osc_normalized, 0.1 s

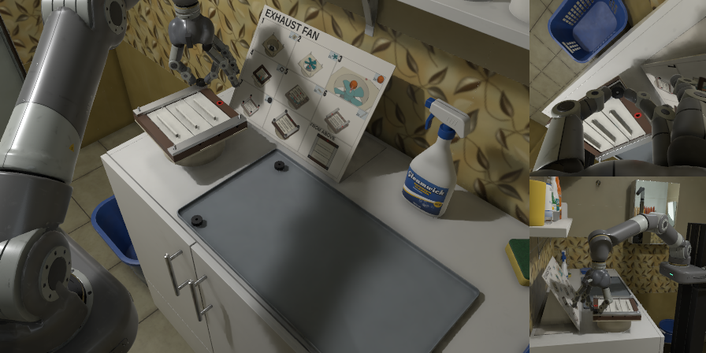R 706 360 129, 3 -3 -100, 67 -74 4, 20, tips 0 -23 176, 30 95 176, 0 21 178, -30 96 176. Camera 26 -464 809, 53 47 -71, 65 -76 -2

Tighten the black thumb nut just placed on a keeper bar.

[0.000, 0.000, 0.000, -0.001, -0.005, -0.125, 0.93, 0.000, 0.000, 0.000, 0.000, 0.000, 0.000, 0.000, 0.000, 0.000, 0.000, 0.000, 0.000]
